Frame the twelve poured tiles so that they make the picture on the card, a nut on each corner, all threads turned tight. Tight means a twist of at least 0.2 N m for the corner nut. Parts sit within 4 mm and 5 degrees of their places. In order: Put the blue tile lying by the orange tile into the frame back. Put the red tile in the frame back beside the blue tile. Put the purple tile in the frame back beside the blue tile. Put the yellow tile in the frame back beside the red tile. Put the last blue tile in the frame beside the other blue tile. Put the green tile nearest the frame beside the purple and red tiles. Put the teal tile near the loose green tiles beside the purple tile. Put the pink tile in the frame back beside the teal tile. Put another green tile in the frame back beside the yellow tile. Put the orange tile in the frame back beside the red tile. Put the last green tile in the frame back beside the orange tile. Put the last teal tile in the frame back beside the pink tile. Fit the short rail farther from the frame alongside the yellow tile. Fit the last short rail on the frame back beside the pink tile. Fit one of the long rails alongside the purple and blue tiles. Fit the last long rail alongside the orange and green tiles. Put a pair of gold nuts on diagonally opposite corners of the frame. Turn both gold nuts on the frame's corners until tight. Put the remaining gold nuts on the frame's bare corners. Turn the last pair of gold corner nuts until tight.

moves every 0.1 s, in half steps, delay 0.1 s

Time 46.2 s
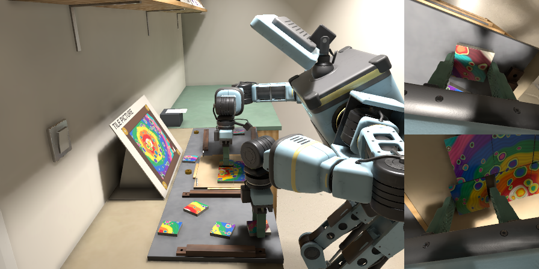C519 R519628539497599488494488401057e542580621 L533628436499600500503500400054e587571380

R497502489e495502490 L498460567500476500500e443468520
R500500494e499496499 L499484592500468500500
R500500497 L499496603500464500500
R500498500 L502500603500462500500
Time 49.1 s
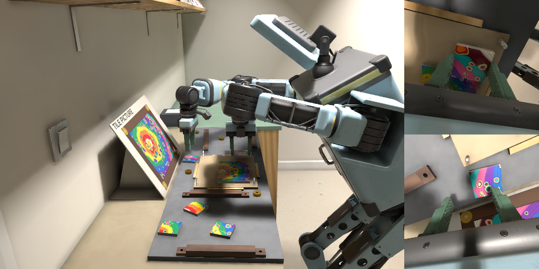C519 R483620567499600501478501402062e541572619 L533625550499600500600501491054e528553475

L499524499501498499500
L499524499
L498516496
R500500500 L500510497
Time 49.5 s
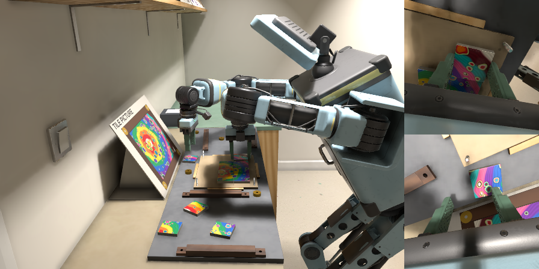C519 R483621567499600501478501402062e541572618 L533629550500600501600500492054e527555475

L500506500
hold
L500500500500500500510
L500500500500500500504
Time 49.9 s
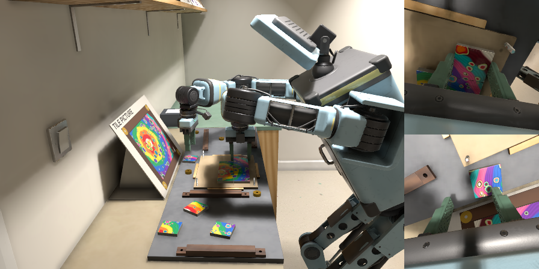C519 R483621567499600501478501402062e541572618 L533630550500600501600500492063e527556475

hold
hold
L500498500500500500505
L501482499
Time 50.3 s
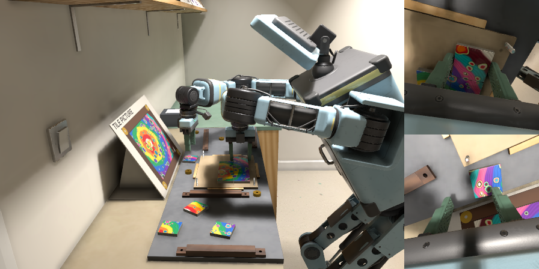C519 R483621567499600501478501402062e541572618 L533630550500600501600500492058e527556475

L497464494500498500500
L484458474500490500500
L470462447500480500500
L458478425500472500500
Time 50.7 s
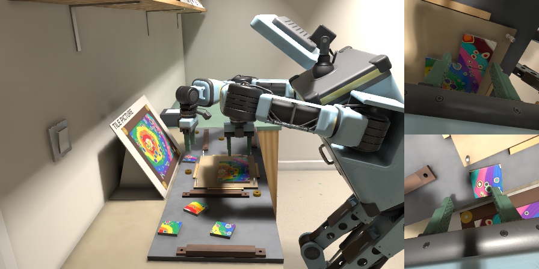C519 R483621567499600501478501402062e541572618 L531623546500600501600500498063e527553471

L451492412500466500500e502488416
L449500408499464499500e506490415
L449500408499466499500
L448500407500466500500
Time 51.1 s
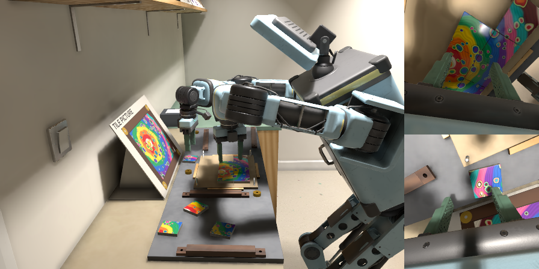C519 R483620567499600501478501402062e541572619 L519621525500600501597500526063e528550449

R500500497 L448502407500464500500
R500500489 L448502407497464500500
R498502479 L449500408497464500500e522500433
R496506469 L449500408500464500500e523502437
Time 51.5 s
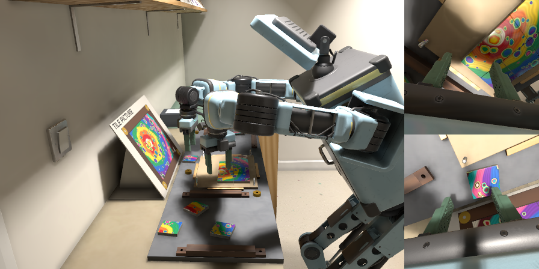C519 R483621564499600501478501403062e540572617 L508621504500600501586500551063e532551432

R497510465 L448500407500466500500e525502441
R498514476 L448500407499466501500
R500516489 L449500408499464501500
R500512497 L450502410499464499500
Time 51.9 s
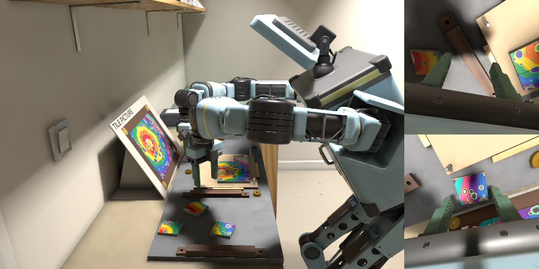C519 R483623559499600501478501402062e539574613 L497621484499600501570500572063e538552420

L449502408499464499500
L449500408499466501500
L449500408499466501500e515506475
L448500410500464500500e512506481
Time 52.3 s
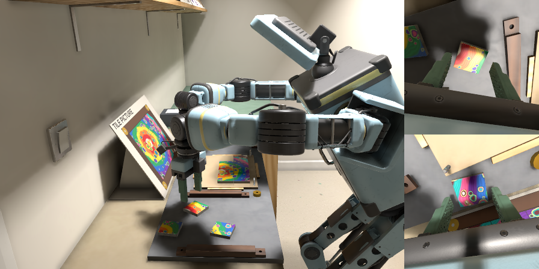C519 R483624559499600501478501402062e539574613 L485621464500600500548500588063e542555413

L449500411500464500500e511504486
L454504418499468501500
L461504430499474501500
L474516454499484501500
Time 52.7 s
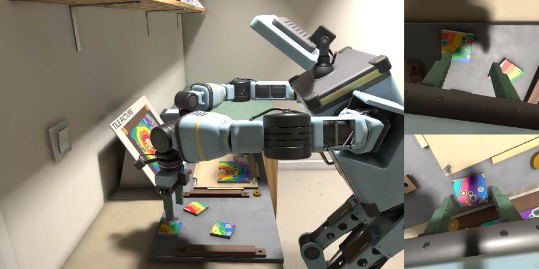C519 R483624559499600501478501402062e539574613 L475622446500600500526500597063e544557410

L488524478499492501500
L496518493
L499504499500498500500
hold
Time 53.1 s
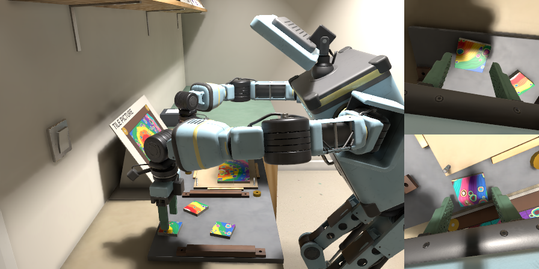C519 R483624559499600501478501402062e539574613 L474625443499600500522500598063e543558410

hold
R500518503
R500534503
R500536503
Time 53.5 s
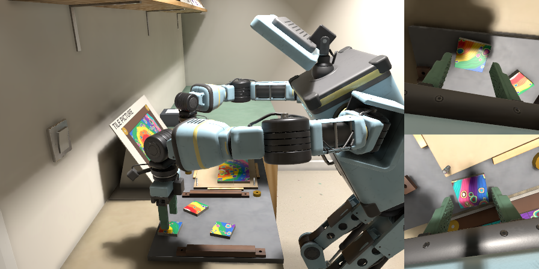C519 R483626559500600501478501402062e539575613 L474625443499600500522500598063e543558410

R500528500
hold
R500504500
R500500500500500500460
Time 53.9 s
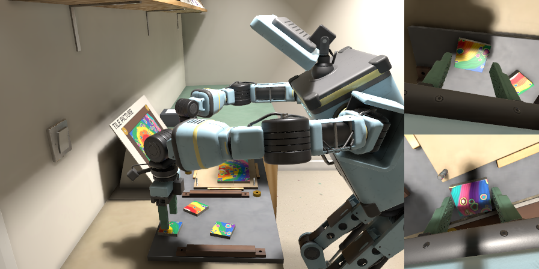C519 R483631559499600501478501402062e539578613 L474625443499600500522500598063e543558410

R500500500500500500460
R500500500500500500460
R500500500500500500490
R500500500500500500490
R500500500500500500490
hold
R500490500
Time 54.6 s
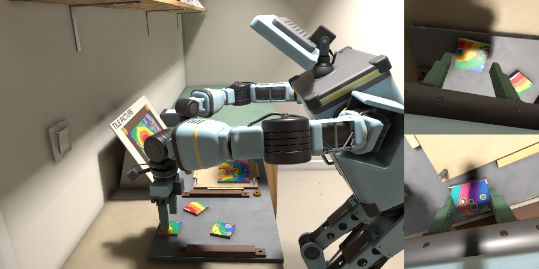C519 R483631559499600501478501402053e539578613 L474625443499600500522500598063e543558410

R500476500
R506458500
R517450497500498500500e505468513
R545458493500494500500
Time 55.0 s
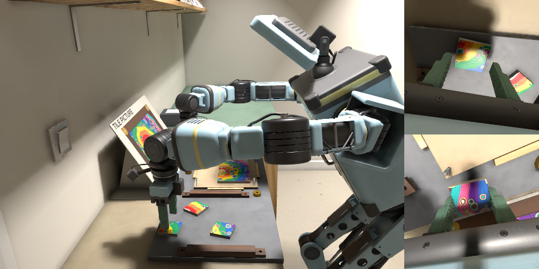C519 R484623559499600501478501402053e539574614 L474625443499600500522500598063e543558410

R573474489500490500500
R589488487500488500500
R593494486500488497500
R591500484500488497500
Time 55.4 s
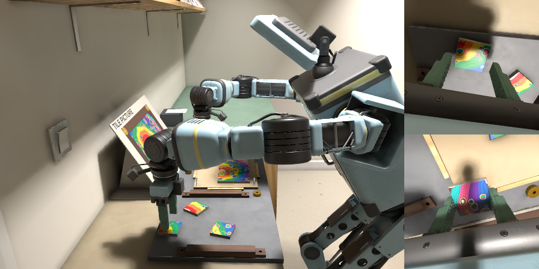C519 R502620557499600501486501401053e543573623 L474625443499600500522500598063e543558410

R587500486500490497500e512498522
R573500489501492499500e509496517
R555502491500492500500e506500511
R530514495e503508506
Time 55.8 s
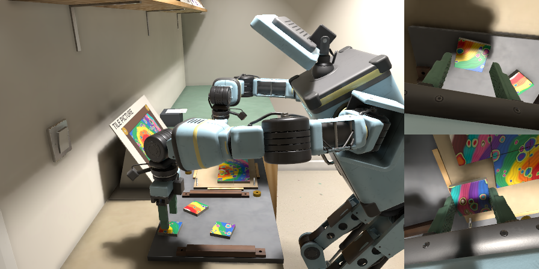C519 R518620555499600502493502400053e545573627 L474625443499600500522500598063e543558410

R510520498
R501520501
R500514500
hold
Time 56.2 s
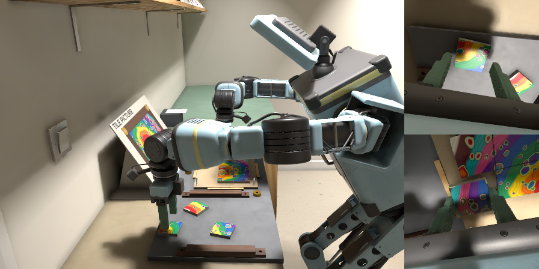C519 R519624555499600501494501400053e545574627 L474625443499600500522500598063e543558410

R500502500
hold
hold
R500512500 L499518501
R500522500501500501500 L499534501
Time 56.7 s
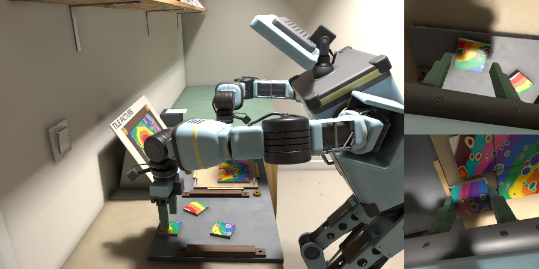C519 R519624555499600501494501400053e545575628 L474625443499600500522500598063e543558410

R500524500 L500536500
R503516500 L500526500
R503510500 L500516500
R503506500
